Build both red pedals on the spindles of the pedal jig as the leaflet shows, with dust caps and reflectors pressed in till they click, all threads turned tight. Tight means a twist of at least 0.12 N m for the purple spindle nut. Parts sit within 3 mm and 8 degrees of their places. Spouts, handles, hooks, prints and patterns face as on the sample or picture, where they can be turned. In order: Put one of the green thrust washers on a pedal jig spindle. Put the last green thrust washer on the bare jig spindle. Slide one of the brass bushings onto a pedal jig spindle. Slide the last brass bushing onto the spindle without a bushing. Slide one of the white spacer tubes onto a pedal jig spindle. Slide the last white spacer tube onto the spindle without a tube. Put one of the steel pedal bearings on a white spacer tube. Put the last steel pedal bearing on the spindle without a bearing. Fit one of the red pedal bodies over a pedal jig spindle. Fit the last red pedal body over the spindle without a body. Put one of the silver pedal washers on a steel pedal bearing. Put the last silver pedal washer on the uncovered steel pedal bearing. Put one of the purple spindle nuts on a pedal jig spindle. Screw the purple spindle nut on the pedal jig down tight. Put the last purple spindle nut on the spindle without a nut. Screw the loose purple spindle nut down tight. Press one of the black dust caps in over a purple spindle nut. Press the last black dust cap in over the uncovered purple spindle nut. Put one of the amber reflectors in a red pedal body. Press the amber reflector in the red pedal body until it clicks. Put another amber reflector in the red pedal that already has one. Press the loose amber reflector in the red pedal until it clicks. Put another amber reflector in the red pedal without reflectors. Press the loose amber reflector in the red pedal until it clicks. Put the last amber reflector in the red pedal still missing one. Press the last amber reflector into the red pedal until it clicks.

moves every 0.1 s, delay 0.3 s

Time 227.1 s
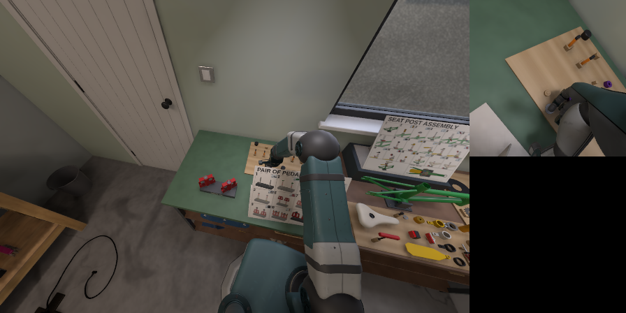C552 R548706374500587451500549587041t515508617i515584618m506543574e552577319 E525552

R499502516505500500500i500502501
R499502516505500500500i500503501
R500502516505500500500
R503502515504501500500
R505502514504501500500i500504500
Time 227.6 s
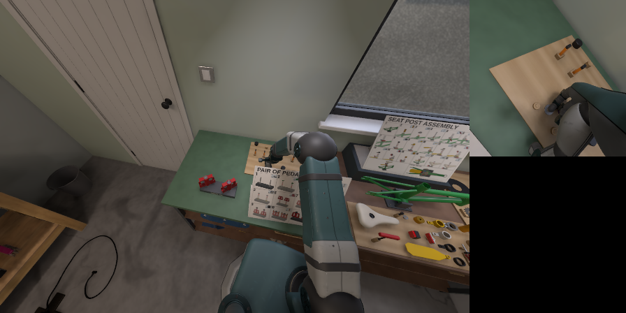C552 R548706382500591459500541591040t515508617i515584618m506543574e552580320 E525552

R505502515505501500500
R506502515505501500500i499505500
R506502515504501500500
R506503515504501500500
R506503515504501500500
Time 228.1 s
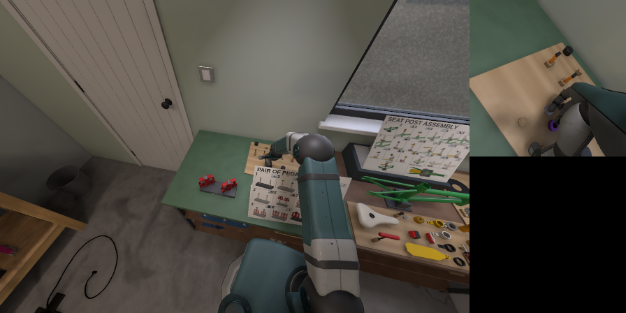C552 R549707391499594467501533594040t516508617i515584618m506543574e552583321 E525552

R506503514504501500500i500504500
R505503514504501500500
R505503512504500500500
R503502507
R501501502
